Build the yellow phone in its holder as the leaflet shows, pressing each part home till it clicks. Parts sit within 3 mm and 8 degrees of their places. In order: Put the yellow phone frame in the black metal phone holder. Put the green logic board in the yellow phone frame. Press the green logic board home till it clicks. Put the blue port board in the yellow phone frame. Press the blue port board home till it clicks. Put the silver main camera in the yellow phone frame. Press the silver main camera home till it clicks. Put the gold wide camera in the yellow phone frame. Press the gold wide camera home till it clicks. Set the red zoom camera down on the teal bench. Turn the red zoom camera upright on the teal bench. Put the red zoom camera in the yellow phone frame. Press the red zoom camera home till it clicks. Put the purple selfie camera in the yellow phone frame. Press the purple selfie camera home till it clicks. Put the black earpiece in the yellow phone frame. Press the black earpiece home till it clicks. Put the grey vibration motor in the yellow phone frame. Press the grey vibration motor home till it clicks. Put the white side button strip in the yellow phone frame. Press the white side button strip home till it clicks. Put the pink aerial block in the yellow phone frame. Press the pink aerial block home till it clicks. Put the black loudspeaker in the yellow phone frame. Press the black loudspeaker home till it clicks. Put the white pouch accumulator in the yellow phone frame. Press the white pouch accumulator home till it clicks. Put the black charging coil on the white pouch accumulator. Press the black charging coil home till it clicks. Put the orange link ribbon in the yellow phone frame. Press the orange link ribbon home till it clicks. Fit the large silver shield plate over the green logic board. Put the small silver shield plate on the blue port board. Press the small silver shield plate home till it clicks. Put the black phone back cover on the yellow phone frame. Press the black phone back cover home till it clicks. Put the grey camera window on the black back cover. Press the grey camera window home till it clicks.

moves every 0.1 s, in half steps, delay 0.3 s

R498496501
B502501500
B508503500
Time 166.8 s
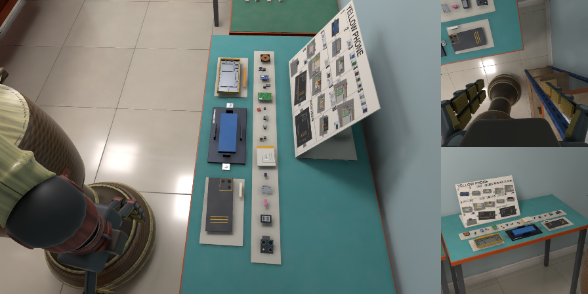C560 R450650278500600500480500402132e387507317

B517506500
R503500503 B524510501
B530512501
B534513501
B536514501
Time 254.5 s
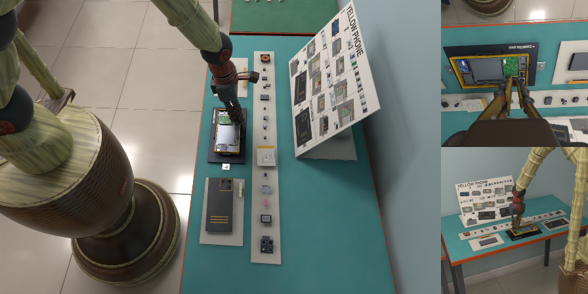C560 R510695396521598499507500600015e439542375

R499490496498500501500
R497492491491502511500
R496494487484502522500
R495498485480502530500
R495498485480502528500
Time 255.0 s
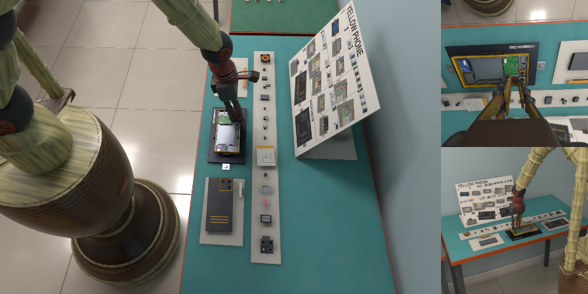C560 R510694395520598498507501600017e439541375

R494498489487502517500
R496498495
R495502497
R495506497500500500500
hold
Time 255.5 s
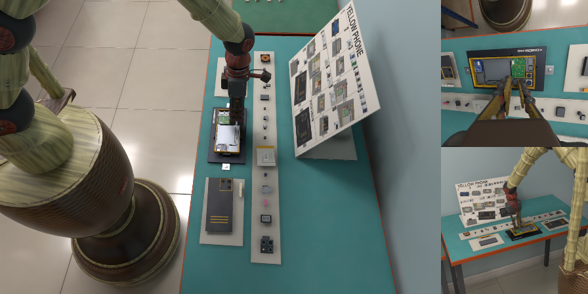C560 R510694392500599483507517598017e445547378

R497502499
R497494497
R497486497
R497486499
hold
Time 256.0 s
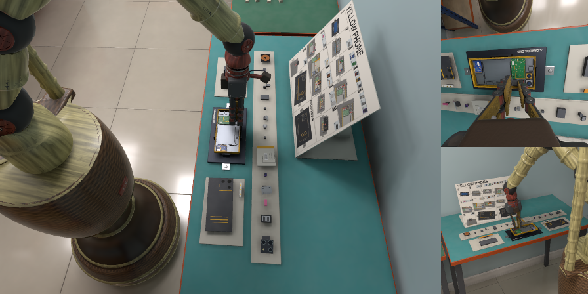C560 R509694392499599483507517598017e446547379

hold
hold
hold
R501484491501512497500
R504472482501530496504
R512472466503558491500
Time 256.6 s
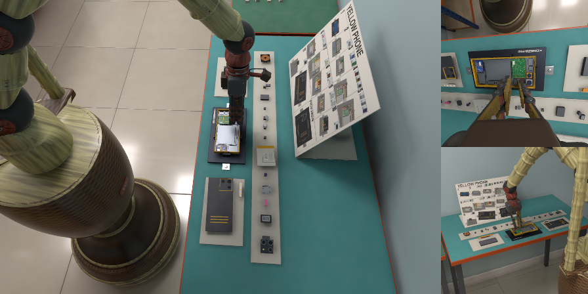C560 R509693392499599483507517598017e445546378

R516482454504582486500
R519492445504596486500
R519496445504600486497
R519498445504600486500
R519496445504600486500
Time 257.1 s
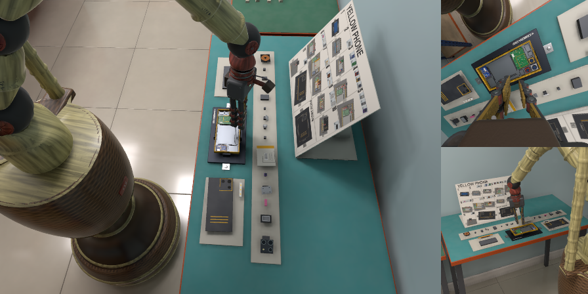C560 R512689384499599486554512583021e444544373

R521494444504602488507
R521496444505602490500
R519498443505602490500
R519498445504602492500
R519494445504602492500
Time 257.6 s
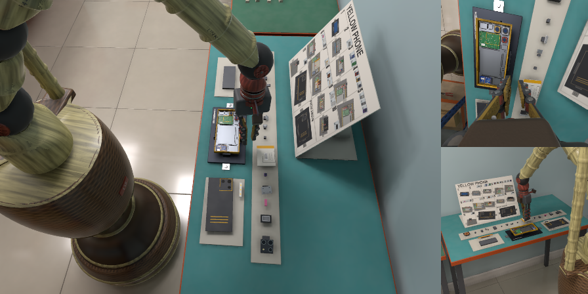C560 R519689370500600492600500504018e447545364

R519496445504602494500
R518500446504600494500
R518502447505596496500
R516510453504584499500
R513516462504570499500
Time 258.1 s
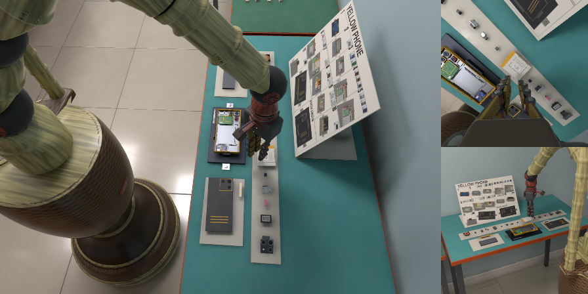C560 R525689353501600497553497415018e450547353

R507522477501546497500
R502522487501522497500
R499514496499508498500
R497508499
R497504499
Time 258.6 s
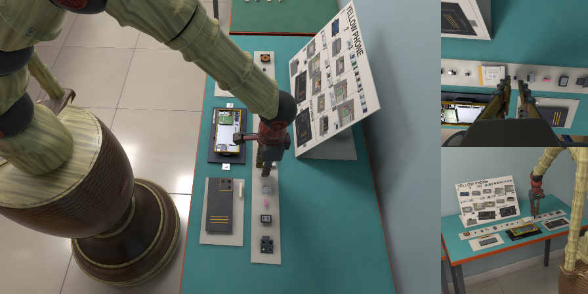C560 R529694345501600500502500400018e454551348

hold
R499498498
hold
hold
hold
R497502499500504500500
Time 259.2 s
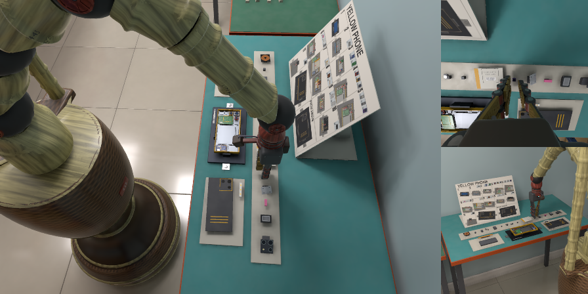C560 R529696345501600499501499400018e455552348

R497508499500506500500
R497510499500508500500
R498508501500508500500
R498504501502506499500
R497502499502504499500
R497502497
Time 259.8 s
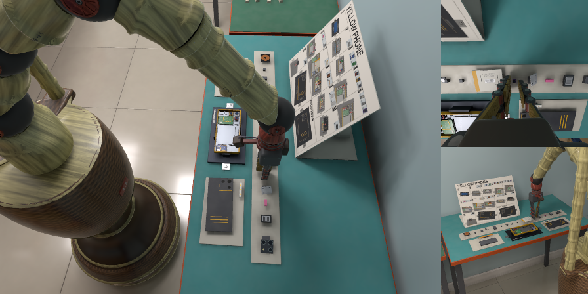C560 R529699345501600499495499400018e456554348

R497500499500500500489
hold
hold
R497498499
hold
